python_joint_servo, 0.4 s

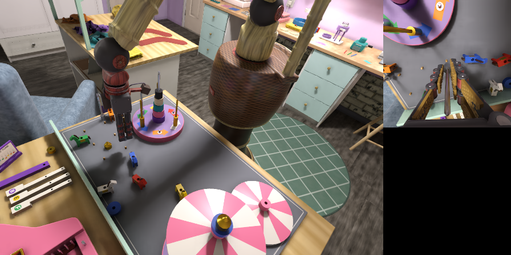R joints -24 34 31 73 0 40 14, 658 269 93, 1 1 -100, -18 98 0, 15. Torso joints 250. Camera 638 780 618, -29 -66 -70, -95 29 12
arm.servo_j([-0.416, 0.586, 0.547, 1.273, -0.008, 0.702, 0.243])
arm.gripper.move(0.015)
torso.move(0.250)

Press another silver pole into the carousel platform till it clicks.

arm.servo_j([-0.442, 0.364, 0.646, 1.524, -0.010, 0.586, 0.272])
arm.gripper.move(0.000)
